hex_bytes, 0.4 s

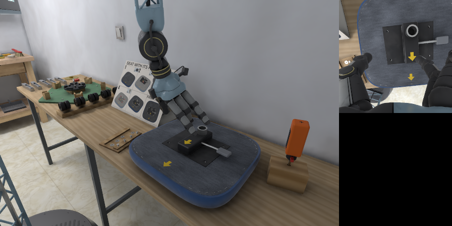R 21 331 679, 26 94 20, 60 1 -80, 113, tips 0 -73 177, 30 125 157, 0 63 178, -30 125 157. Base. Camera 1288, -1 43 91, 100 2 0

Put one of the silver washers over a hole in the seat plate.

7896748117C37FA9FA7178008807F480080080080074F7E6800800800800800800
